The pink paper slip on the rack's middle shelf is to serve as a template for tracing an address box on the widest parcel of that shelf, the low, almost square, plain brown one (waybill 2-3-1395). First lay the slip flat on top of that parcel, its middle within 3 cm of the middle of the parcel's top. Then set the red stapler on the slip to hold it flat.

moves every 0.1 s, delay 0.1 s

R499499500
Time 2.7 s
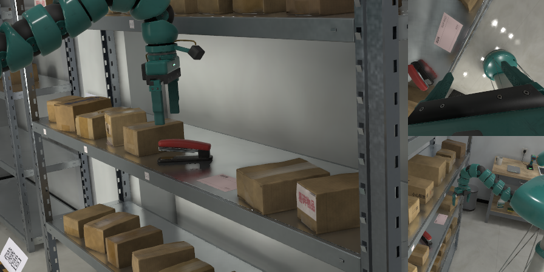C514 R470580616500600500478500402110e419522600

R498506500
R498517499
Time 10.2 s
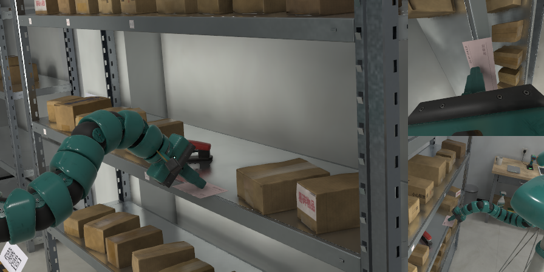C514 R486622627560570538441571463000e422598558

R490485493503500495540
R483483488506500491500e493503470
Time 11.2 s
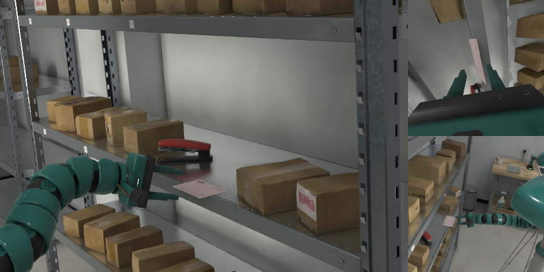C514 R474619620582526551478596486046e405619537

R513505511503500495500e501508509
R515502511e505501512
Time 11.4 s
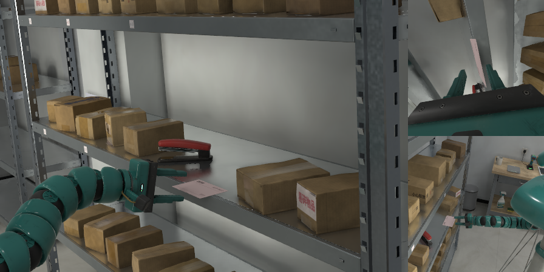C514 R477621622583522552481598488046e405621538

R513499511
R508499506
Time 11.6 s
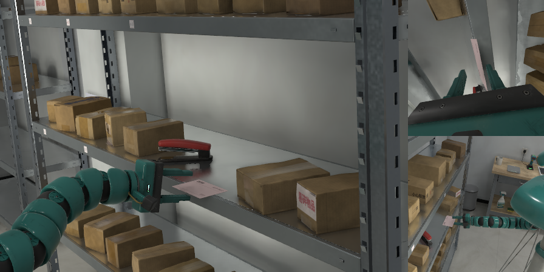C514 R480621623583521552482598489046e406621540

hold
hold
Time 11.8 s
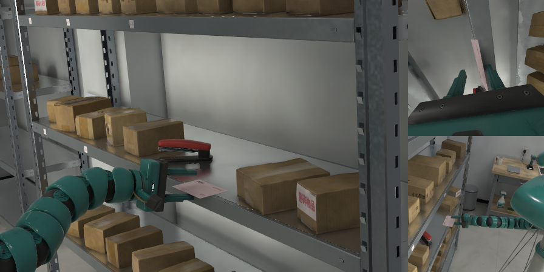C514 R481621624583521552482598488046e407621542

R499499500500500500460
R500499500500500500460
R500499500500500500460
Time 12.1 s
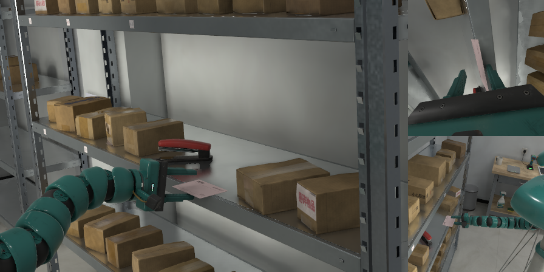C514 R481620624583521552482598489046e407621542

hold
R499499501500500500464
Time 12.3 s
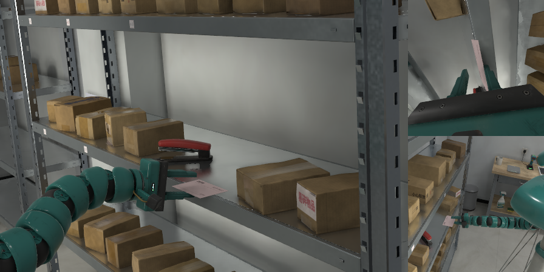C514 R481620624583521552482598489015e407620542

hold
hold
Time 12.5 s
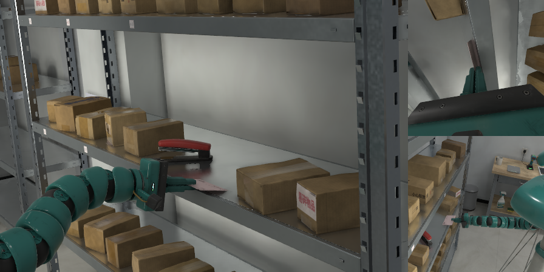C514 R481620624583522552482598489002e407620542

hold
hold
